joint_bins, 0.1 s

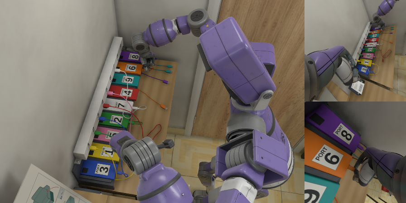R joints 103 58 -109 75 86 -84 113, 455 -408 911, -16 42 -89, -18 -90 -39, 0, tips 14 38 108, 19 52 109, 7 45 62, -10 43 56. L joints 138 74 -86 115 112 -79 2, 391 233 1265, 0 0 -100, -71 70 0, 5, tips 17 -32 106, 18 -62 108, 6 -43 74, -10 -41 66. Torso joints 493. Base. Camera 256 595 2078, 10 -57 -82, -98 -17 0

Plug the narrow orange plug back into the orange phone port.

128 127 128 126 128 128 127 0 127 121 131 126 136 131 128 128 131 128 127 130 128 128 128 128 128 128 128 13 128 128 128 128 128 128 128 128 128 128 128 128 128 128 128 128
